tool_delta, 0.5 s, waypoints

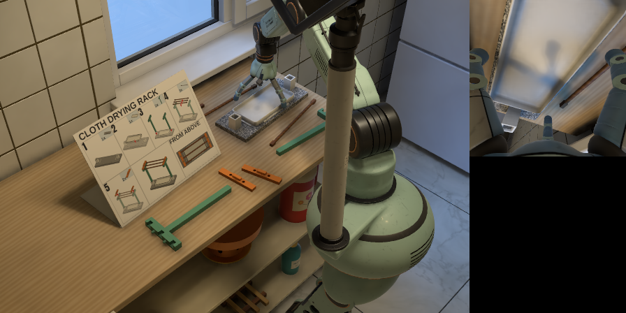R 97 1242 1698, -3 100 1, -75 -3 66, 142, tips 0 -97 137, 83 48 138, -82 48 138. Base. Camera 1289, 0 67 74, 100 0 0

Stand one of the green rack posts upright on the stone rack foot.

R504497480t500501500i500500500m499501500 B500500500
